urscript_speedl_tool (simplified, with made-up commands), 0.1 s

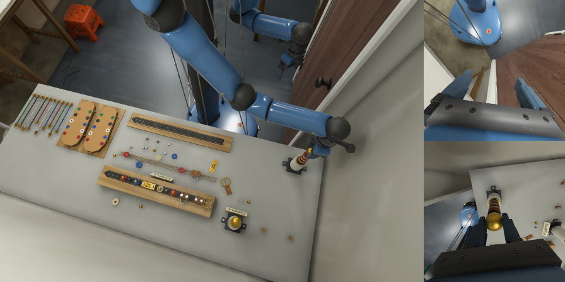R 358 913 291, 0 100 0, -20 0 -98, 35. L 309 929 689, 0 100 0, 80 0 59, 94. Base. Camera 1953, -4 94 35, 100 4 0

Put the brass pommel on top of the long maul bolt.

right: speedl(in_tool([0.000, 0.000, 0.000, 0.00, 0.00, 0.00]), a=5)
right: rq_move(119)
left: speedl(in_tool([0.000, 0.000, 0.000, 0.00, 0.00, 0.00]), a=5)
left: rq_move(0)
set_base([0.000, 0.000, 0.00])
